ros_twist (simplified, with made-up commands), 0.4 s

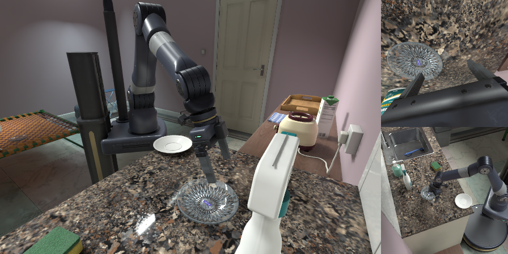R 281 -527 70, 28 -21 -94, 61 79 1, 110. Camera 127 -930 351, 17 91 -38, 98 -19 0

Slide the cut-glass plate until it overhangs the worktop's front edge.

twist: {linear: {x: 0.030, y: -0.206, z: -0.032}, angular: {x: 0.02, y: 0.00, z: -0.11}}
gripper: {position: 0.110}
